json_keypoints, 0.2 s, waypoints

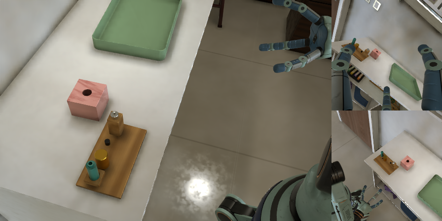R 218 -191 305, 83 55 -11, 56 -82 11, 142, tips 0 -82 147, 71 41 147, -71 41 147. Base. Camera 120 394 733, 32 -51 -80, -81 -59 5
{"arm": {"points": [118.9, -257.1, 318.1, 172.7, -124.6, 295.9, 263.6, -257.7, 313.4], "thumb": [0.0, -81.8, 146.7], "index": [70.7, 40.8, 146.7], "middle": [-70.7, 40.7, 146.7]}, "base": [0.0, 0.0, 0.000]}

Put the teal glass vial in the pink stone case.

{"arm": {"points": [133.9, -241.3, 317.7, 182.9, -112.8, 285.4, 274.3, -228.4, 308.4], "thumb": [0.0, -69.8, 146.7], "index": [60.7, 34.7, 146.8], "middle": [-60.7, 34.7, 146.8]}, "base": [-0.1, 0.0, 0.000]}
